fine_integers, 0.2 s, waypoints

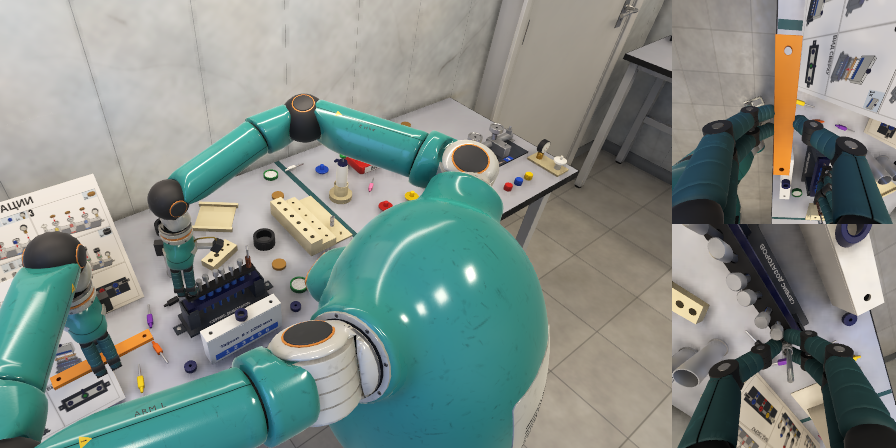R 454 94 116, 0 0 -100, -67 74 0, 1, tips 0 -10 145, 12 7 147, -12 8 147. L 402 323 194, 0 0 -100, 94 -34 0, 17, tips 0 17 145, 12 -16 146, -12 -16 146. Base. Camera -146 509 924, 38 -63 -67, -84 -55 4
45414,9366,11645,-11214,29301,24,106,0,-1043,14481,1151,737,14662,-1151,808,14677,40167,32303,19367,-25650,-18044,-6,1650,0,1736,14503,1152,-1630,14621,-1151,-1618,14640,0,0,0

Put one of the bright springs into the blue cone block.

45398,9371,11755,-11195,29273,50,520,0,-1270,14508,1152,1053,14682,-1151,1102,14676,40168,32251,19430,-25528,-18117,-92,215,0,164,13822,1151,-500,14210,-1152,-389,14217,19,-17,8
